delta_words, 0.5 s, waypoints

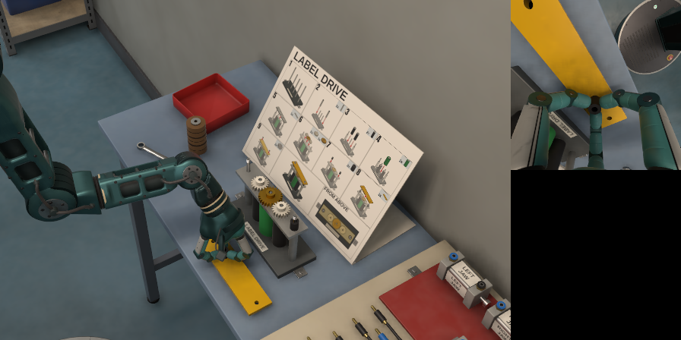R -62 1242 895, 0 100 0, -87 0 49, 15, tips 0 -17 137, 13 7 137, -13 8 137. Base. Camera 1263, 0 74 68, 100 -1 0

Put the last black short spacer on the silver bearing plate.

R right 3 up 42 away 8 close 15t500503497i495497497m505496496 B500500500
